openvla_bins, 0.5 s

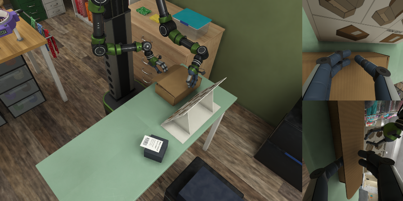R 99 -218 1648, 70 69 -19, 25 -48 -84, 25, tips 0 -21 145, 12 20 146, -12 21 146. L 275 -105 1525, -11 89 44, -69 25 -68, 8, tips 0 13 145, 12 -12 147, -12 -12 146. Base. Camera 1204, 2 -64 -77

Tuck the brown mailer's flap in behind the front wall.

128 111 107 126 133 123 12 128 133 127 128 123 127 128 124 127 128 128 128 128 128 128 37 128 128 128 128 128 128 128 128 128 128 128 128
